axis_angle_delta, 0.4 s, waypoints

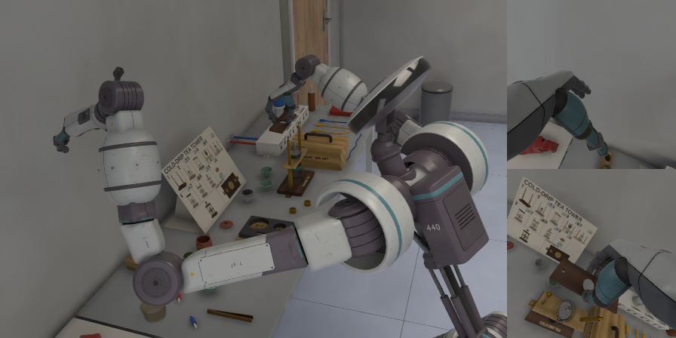R 913 -393 311, -1 0 -100, 91 42 -1, 42, tips 22 27 153, 34 90 154, 9 89 154. L 756 507 602, 54 -33 -77, -53 -85 0, 119, tips 21 14 152, 30 -130 154, 6 -130 154. Base. Camera -566 1073 1189, 67 -58 -47, -69 -72 -8

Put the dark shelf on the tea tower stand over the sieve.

right position: 0.3 0.0 -0.6; rotation: 0.06 -0.96 0.26 1.0; gripper: 2.8; thumb: 0.2 1.7 -0.4; index: -0.1 -0.8 -0.2; middle: -0.1 -0.8 -0.2
left position: -0.1 0.0 0.0; rotation: -0.31 -0.87 -0.38 0.1; thumb: 0.0 0.0 0.0; index: 0.0 0.0 0.0; middle: 0.0 0.0 0.0
base: 0.0 0.0 0.0
